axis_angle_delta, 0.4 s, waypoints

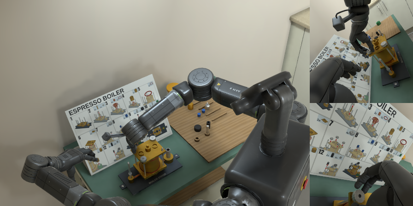R 542 -27 158, 0 -1 -100, 65 -76 1, 24, tips 15 27 125, 25 66 125, 6 66 125, -10 43 56, -22 42 51. L 597 195 208, -4 -28 -96, 10 95 -28, 96, tips 15 12 123, 21 -106 124, 4 -106 125, -13 -107 122, -28 -104 102. Base. Camera -146 727 1281, 45 -60 -66, -83 -56 -6

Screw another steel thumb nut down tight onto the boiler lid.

right position: -0.2 -0.1 0.1; rotation: 0.01 -0.02 1.00 55.7; gripper: 2.6; thumb: 0.0 -0.2 0.0; index: -0.1 0.1 0.0; middle: 0.0 0.1 0.0; ring: 0.0 -0.3 0.8; little: 0.1 -0.2 0.7
left position: 0.0 0.0 0.0
base: 0.0 0.0 0.0
